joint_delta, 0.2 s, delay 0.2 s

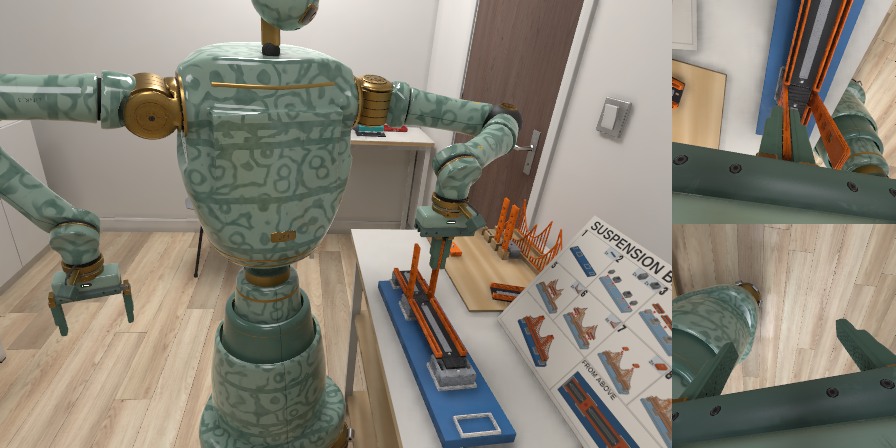R joints -6 100 -58 137 41 -47 85, 152 -398 790, 0 0 -100, 0 -100 0, 110. L joints 86 65 -92 128 111 -101 80, 369 269 929, -1 0 -100, -26 -96 0, 6. Torso joints 327. Base. Camera 965 -249 1376, -81 38 -44, 40 92 5

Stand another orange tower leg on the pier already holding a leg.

L486497497493481512492501 B500500500
